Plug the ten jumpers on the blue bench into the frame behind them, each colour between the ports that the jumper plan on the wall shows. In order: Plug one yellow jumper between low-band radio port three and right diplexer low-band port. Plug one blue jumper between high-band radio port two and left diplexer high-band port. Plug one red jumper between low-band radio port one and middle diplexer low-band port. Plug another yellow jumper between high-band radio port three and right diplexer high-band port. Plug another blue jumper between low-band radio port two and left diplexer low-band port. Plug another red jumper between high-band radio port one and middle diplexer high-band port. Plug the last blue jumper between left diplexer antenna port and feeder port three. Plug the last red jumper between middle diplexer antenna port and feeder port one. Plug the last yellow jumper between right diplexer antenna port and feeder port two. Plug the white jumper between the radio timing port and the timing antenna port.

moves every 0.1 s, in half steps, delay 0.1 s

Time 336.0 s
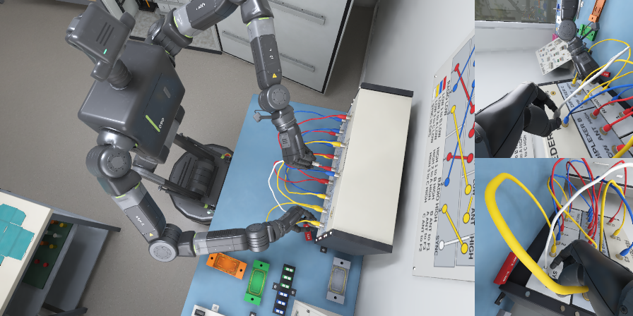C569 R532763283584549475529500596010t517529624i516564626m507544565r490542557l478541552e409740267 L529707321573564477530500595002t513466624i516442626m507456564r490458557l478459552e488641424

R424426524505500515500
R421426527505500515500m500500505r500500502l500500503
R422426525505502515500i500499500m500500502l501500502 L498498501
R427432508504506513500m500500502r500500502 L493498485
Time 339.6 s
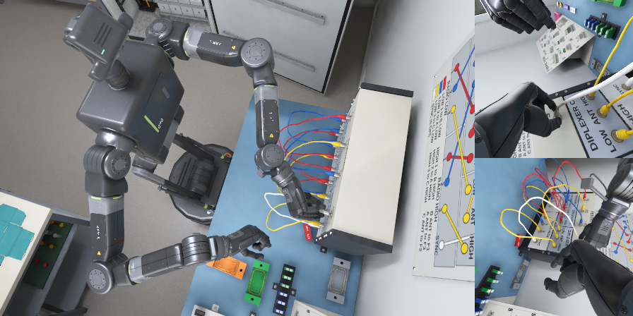C569 R492729260562565456558500582012t515528624i515566625m506543574r490540566l478539559e377717246 L534717286588544481521502598002t514466624i517443626m507455563r490457556l478458551e494681397

L509496503500494500500
L513496502500490500500t504475489i504524488l500501501e494512489
L517496501t506464481i506535480e496520487
L520498504499496498500t506463480i507535479e498520494
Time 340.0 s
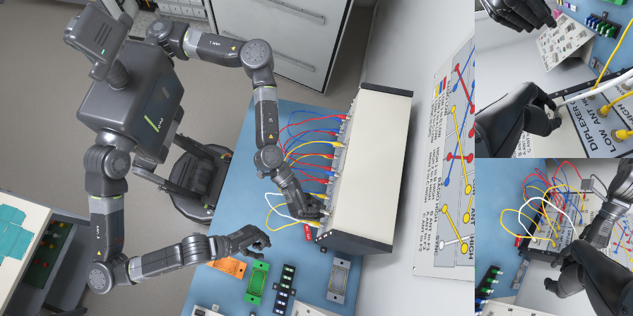C569 R492729260562565456558500582012t515528624i515566625m506543574r490540566l478539559e377718246 L534717286588545483517502598002t513466624i516443625m507455563r490457556l478459551e493683395

L525496507i507534480l501499500e499514496
L530496507t506463481l501499499e499514496
L532502507e498514494
L531502505e498512492
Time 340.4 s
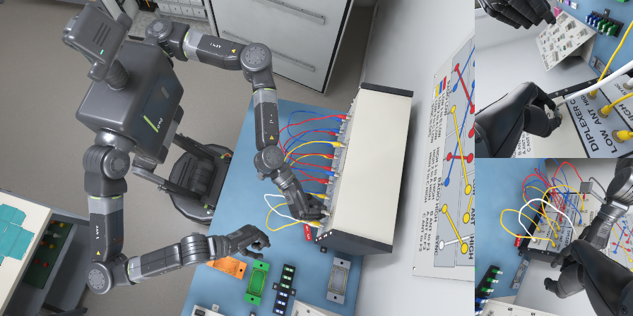C569 R491729260563564456558500582012t515528624i515566625m506543574r490540566l478539559e377717246 L535717286588544483517503598001t513465624i517443625m507455563r490457556l478458551e493685395

L528500508e498508494
hold
Li507535479
hold
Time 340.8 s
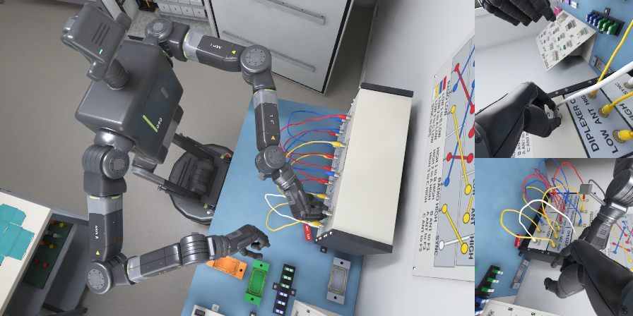C569 R491729260563564456558500582012t515528624i515566625m506543574r490540566l478539559e377717246 L536717285588544483517503598001t513465624i517444625m507455563r490457556l478458551e493687395

hold
L523500507
L517500507t505471488i505527486
L509500508t502490497i502510497
L502498508t500501500i500499500
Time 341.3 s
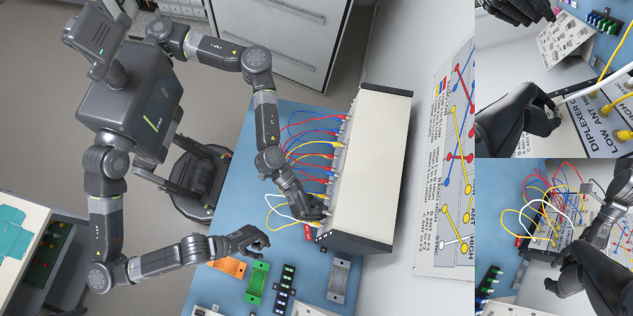C569 R491729260563564456558500582012t515528624i515566625m506543574r490540566l478539559e377717246 L536717285588544484517503599002t512465624i517443625m507455563r490457556l478458551e493687395

L500498506500498500500t500501500
L498498507t500502500i499500499
L490490509501502504500t500503500i499500499
L481478512503504510500t501506500i500496499m500500502r500501501l500501501
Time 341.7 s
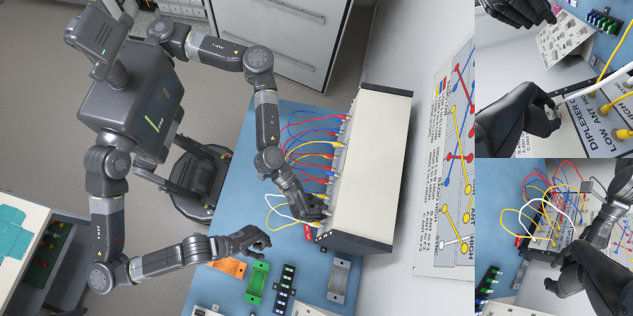C569 R492729260562565456558500582012t515528624i515566625m506543574r490540566l478539559e377717246 L536717286588544484516502599005t512467624i516439626m507455563r490457556l478458551e493687395

L464460520504508513500t502505500i500495499m500499504r500500503
L453454530505510517500i499495500m500501505r500502506l501502505
L457464549505508517500i499498501m499502507r500501503l500501503
L474484571504504513500m499503505r500503504l501501505
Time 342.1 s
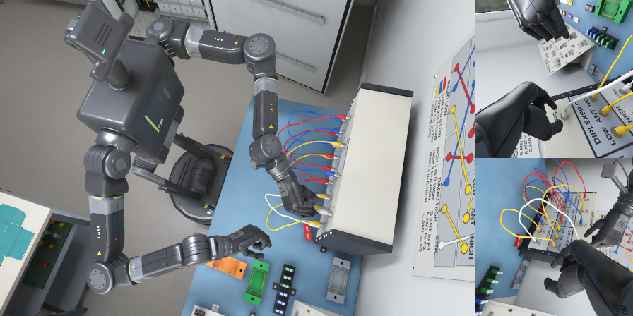C569 R492729260563565456558500582012t515528624i515566625m506543574r490540566l478539559e377717246 L527709292581555481522501598013t514472624i515433625m507456569r490459561l478460555e496679403

L491502591502498508500t501500501m500501504r500502504l500501504e518492578
L503514604501494504500l501501504e516498589
L507522609501492504500m500499502l500500502
L508522611501492504500r500499501
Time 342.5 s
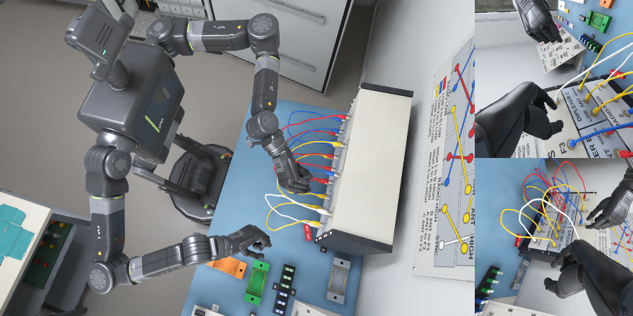C569 R492729260562565456558500582012t515528624i515566625m506543574r490540566l478539559e377718246 L527712312580558484519501598012t515472625i515434626m507457573r490461565l479461559e499679421

L507520607501492504500r500499501
L507522607501490504500m500500501
L507522609501490504500
L507522609501492504500e481508594
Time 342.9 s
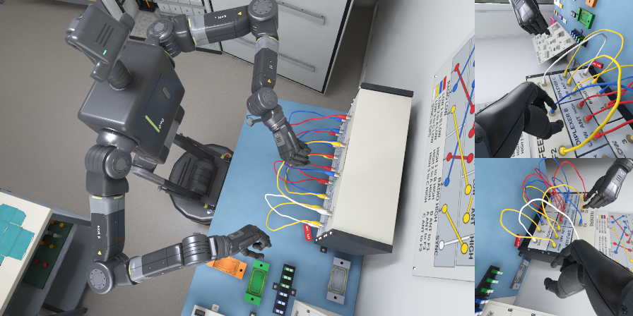C569 R492729260562565456558500582012t515528624i515566625m506543574r490540566l478539559e377717246 L528717334579560489513501599012t515472625i515434626m506457574r490460566l478461559e498682442

L509522608501492502500e475506594
L507520609501492502500
L507522607501492504500
L507522607501492504500
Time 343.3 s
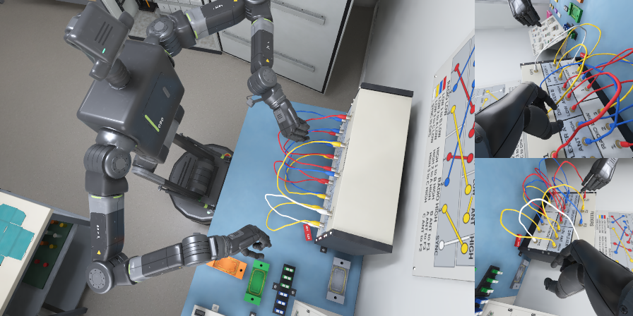C569 R492729260562565456558500582012t515528624i515566625m506543574r490540566l478539559e377717246 L530722357578562493508501600012t515472625i515434626m506457574r490460566l478461559e492684462

L508520606501492504500
L508520606501492502500
L508522606501492502500
L507520601501492504500
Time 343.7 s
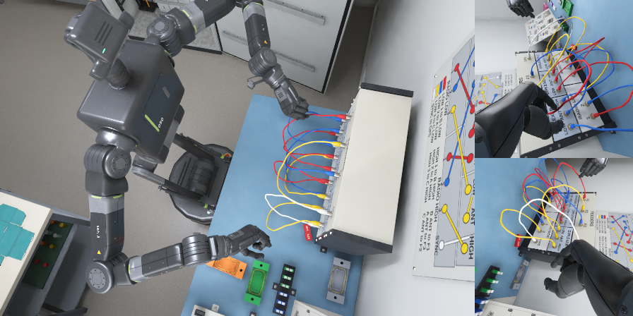C569 R492729260562565456558500582012t515528624i515566625m506543574r490540566l478539559e377717246 L532726379578563498502501600012t515472625i515434626m506457574r490460566l478461559e480686480

L504516580
L502510554501496502500
L502504527
hold
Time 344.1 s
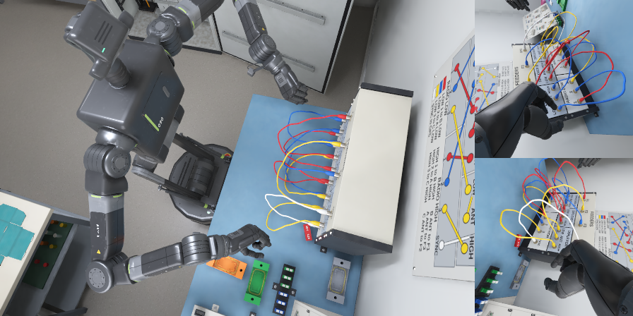C569 R492729261562564456558500582012t515528624i515566625m506543574r490540566l478539559e377717246 L532729392577564500499500600012t515472625i515434626m506457574r490460566l478461559e472686488

hold
hold
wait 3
L500500500
hold
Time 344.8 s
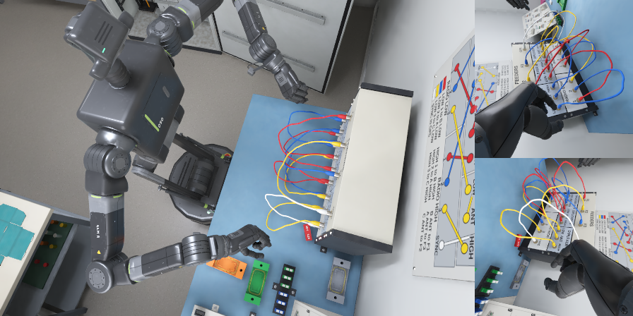C569 R492729261562564456558500582012t515528624i515566625m506543574r490540566l478539559e377717246 L533729392576564501499500600012t515472625i515434626m506457574r490460566l478461559e472686488

hold
L500498500
hold
hold
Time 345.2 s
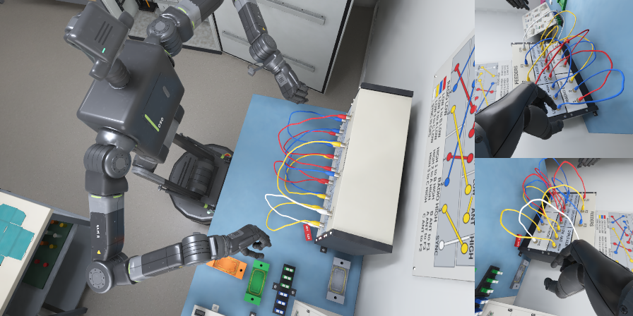C569 R492729260562565456558500582012t515528624i515566625m506543574r490540566l478539559e377717246 L533729392576564501499500600012t515472625i515434626m506457574r490460566l478461559e472686488

hold
hold
hold
hold
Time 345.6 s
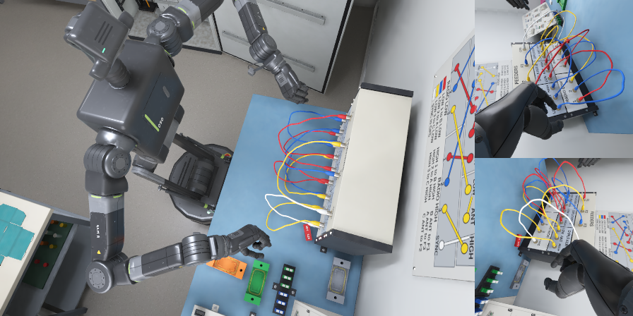C569 R492729260562565456558500582012t515528624i515566625m506543574r490540566l478539559e377717246 L533729392576564501499500600012t515472625i515434626m506457574r490460566l478461559e472686488

done
